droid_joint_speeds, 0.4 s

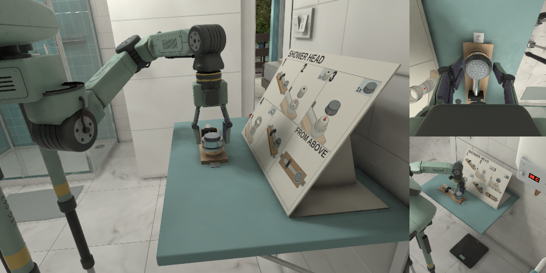R joints -65 113 71 122 61 93 -148, 592 -17 63, 0 0 -100, -100 6 0, 65. Torso joints 525. Camera 483 -644 327, 13 92 -38, 98 -17 -6

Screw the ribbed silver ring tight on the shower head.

[0.08, -0.21, -0.09, 0.00, 0.11, 0.19, 1.12, 0.61, 0.000]
